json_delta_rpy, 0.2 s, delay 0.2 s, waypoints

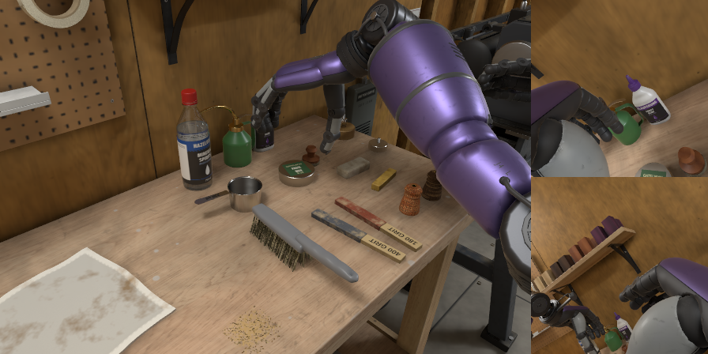R 744 -60 223, 29 95 -15, 91 -22 36, 168, tips 26 -18 216, 37 182 218, 7 183 219, -22 184 213, -49 181 180. L 1102 296 130, 16 4 -99, -96 -24 -16, 126, tips 26 -6 217, 37 -157 220, 7 -158 219, -22 -158 213, -48 -160 189. Camera 483 974 568, 63 -58 -53, -68 -73 0

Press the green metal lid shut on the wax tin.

{"right": {"position": {"x": -0.2, "y": 0.5, "z": -0.6}, "rotation": {"roll": 0.0, "pitch": 0.0, "yaw": -0.1}}, "left": {"position": {"x": -51.1, "y": 3.2, "z": 39.8}, "rotation": {"roll": 1.1, "pitch": -4.6, "yaw": -0.6}, "thumb": {"thumb_x": -0.1, "thumb_y": -0.2, "thumb_z": 0.0}, "index": {"index_x": 0.1, "index_y": 0.4, "index_z": -0.2}, "middle": {"middle_x": 0.1, "middle_y": 0.1, "middle_z": -0.4}, "ring": {"ring_x": 0.0, "ring_y": -0.2, "ring_z": 0.0}, "little": {"little_x": 0.0, "little_y": -1.0, "little_z": 0.0}}}
